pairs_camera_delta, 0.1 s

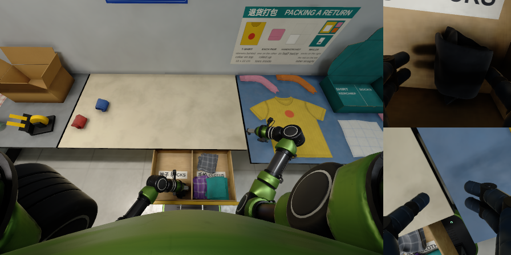R 356 46 858, 0 17 99, 92 39 -7, 44, tips 0 -31 145, 12 30 147, -12 30 146. L -86 359 886, 0 47 88, 100 0 0, 94, tips 0 56 145, 12 -55 146, -12 -55 146. Base. Head 0 62. Camera 1665, 0 -47 -88

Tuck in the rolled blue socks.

R: position x=+0 y=+0 z=+0 grip=-1 thumb thumb_x=+0 thumb_y=+0 thumb_z=+0 index index_x=+0 index_y=+0 index_z=+0 middle middle_x=+0 middle_y=+0 middle_z=+0 | L: position x=+0 y=-8 z=-16 grip=+1 thumb thumb_x=+0 thumb_y=+0 thumb_z=+0 index index_x=+0 index_y=-1 index_z=+0 middle middle_x=+0 middle_y=+0 middle_z=+0 | base forward=+0 left=+0 turn_left=+0.0 | head pan=+0.2 tilt=+0.0
